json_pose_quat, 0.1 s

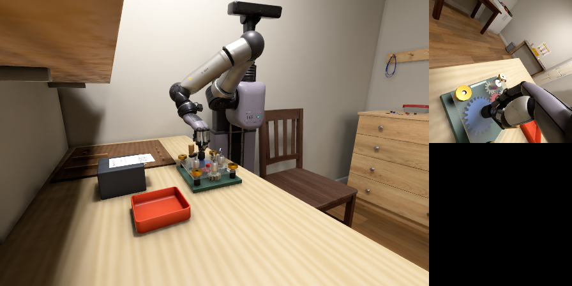R 335 -314 863, 0 0 -100, 92 38 0, 0, tips 13 34 103, 19 45 104, 5 45 104, -8 34 55. Base. Camera 945 -478 1043, -92 32 -25, 33 95 0
{"arm": {"position": [0.335, -0.314, 0.863], "rotation": [0.002, 0.555, 0.832, -0.001], "gripper": 0.000, "thumb": [0.013, 0.034, 0.103], "index": [0.019, 0.045, 0.104], "middle": [0.005, 0.045, 0.104], "ring": [-0.008, 0.034, 0.055]}, "base": [0.000, 0.000, 0.000]}

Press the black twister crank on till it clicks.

{"arm": {"position": [0.337, -0.315, 0.857], "gripper": 0.004, "thumb": [0.012, 0.031, 0.104], "index": [0.020, 0.048, 0.106], "middle": [0.005, 0.048, 0.105], "ring": [-0.008, 0.034, 0.056]}}
